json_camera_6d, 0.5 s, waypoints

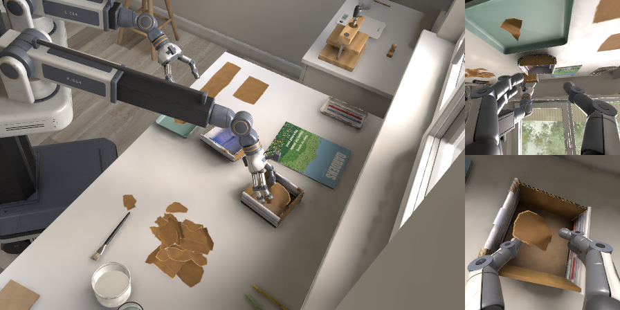R 121 113 1375, 38 85 36, -35 49 -80, 65, tips 0 -41 145, 12 33 147, -12 49 147. L -163 -269 1534, 57 81 15, 68 -56 47, 68, tips 0 42 146, 12 -38 147, -12 -49 147. Camera 1881, 12 -65 -75
{"right": {"position": [0.121, 0.113, 1.375], "rotation": [0.858, -0.177, -0.482, -0.349, 0.488, -0.800], "gripper": 0.065, "thumb": [0.000, -0.041, 0.145], "index": [0.012, 0.033, 0.147], "middle": [-0.012, 0.049, 0.147]}, "left": {"position": [-0.163, -0.269, 1.534], "rotation": [-0.465, 0.169, 0.869, 0.679, -0.562, 0.472], "gripper": 0.068, "thumb": [0.000, 0.042, 0.146], "index": [0.012, -0.038, 0.147], "middle": [-0.012, -0.049, 0.147]}}

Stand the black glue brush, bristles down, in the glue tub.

{"right": {"position": [0.118, 0.107, 1.373], "rotation": [0.858, -0.177, -0.482, -0.349, 0.488, -0.800], "gripper": 0.068, "thumb": [0.000, -0.042, 0.145], "index": [0.012, 0.038, 0.147], "middle": [-0.012, 0.049, 0.147]}, "left": {"position": [-0.163, -0.269, 1.534], "rotation": [-0.465, 0.169, 0.869, 0.679, -0.562, 0.472], "gripper": 0.069, "thumb": [0.000, 0.042, 0.146], "index": [0.012, -0.038, 0.147], "middle": [-0.012, -0.049, 0.147]}}
